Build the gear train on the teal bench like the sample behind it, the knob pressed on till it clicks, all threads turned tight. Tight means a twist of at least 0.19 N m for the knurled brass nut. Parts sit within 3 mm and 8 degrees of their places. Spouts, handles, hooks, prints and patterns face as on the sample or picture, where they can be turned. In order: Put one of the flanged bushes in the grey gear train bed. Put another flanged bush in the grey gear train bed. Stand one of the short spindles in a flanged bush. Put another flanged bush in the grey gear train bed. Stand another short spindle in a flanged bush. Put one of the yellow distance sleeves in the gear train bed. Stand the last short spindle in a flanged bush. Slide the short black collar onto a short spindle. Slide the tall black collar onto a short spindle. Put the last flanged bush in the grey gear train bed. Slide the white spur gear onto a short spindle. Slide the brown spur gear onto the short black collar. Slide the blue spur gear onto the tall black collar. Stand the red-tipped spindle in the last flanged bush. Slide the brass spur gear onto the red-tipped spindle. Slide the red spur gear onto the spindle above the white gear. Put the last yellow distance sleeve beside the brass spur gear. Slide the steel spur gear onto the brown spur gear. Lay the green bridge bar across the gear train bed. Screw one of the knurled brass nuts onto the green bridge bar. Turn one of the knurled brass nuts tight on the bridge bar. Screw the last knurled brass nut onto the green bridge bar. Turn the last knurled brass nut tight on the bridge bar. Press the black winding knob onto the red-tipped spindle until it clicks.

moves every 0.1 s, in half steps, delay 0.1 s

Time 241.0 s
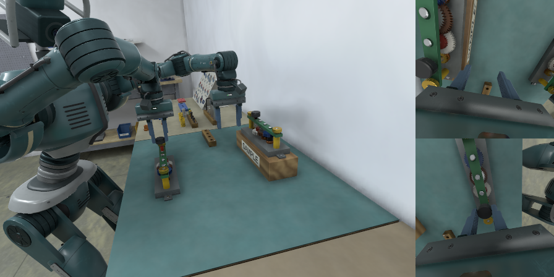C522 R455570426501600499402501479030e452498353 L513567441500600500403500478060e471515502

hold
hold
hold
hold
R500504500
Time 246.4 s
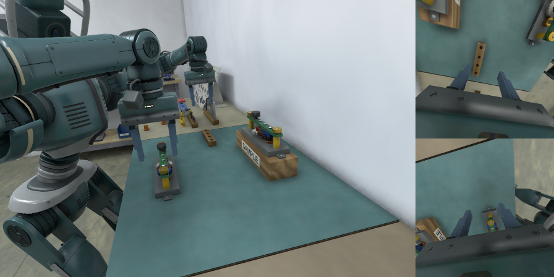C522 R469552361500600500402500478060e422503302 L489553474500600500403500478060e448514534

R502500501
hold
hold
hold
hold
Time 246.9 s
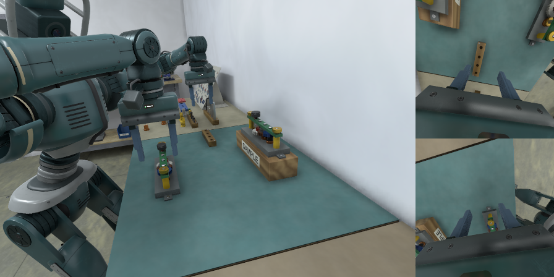C522 R469552361500600500402500478060e422503302 L489553474500600500403500478060e448514534

hold
hold
hold
hold
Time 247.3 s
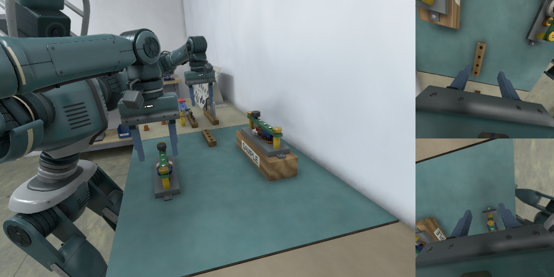C522 R469552361500600500402500478060e422503302 L489553474500600500403500478060e448514534

hold
hold
hold
hold
hold
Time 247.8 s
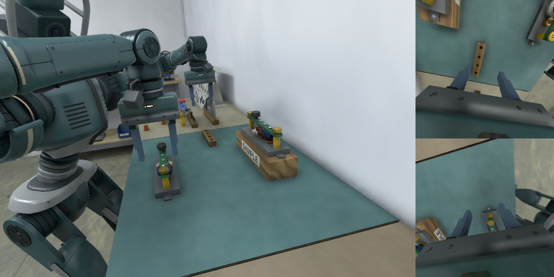C522 R469552361500600500402500478060e422503302 L489553474500600500403500478060e448514534

done
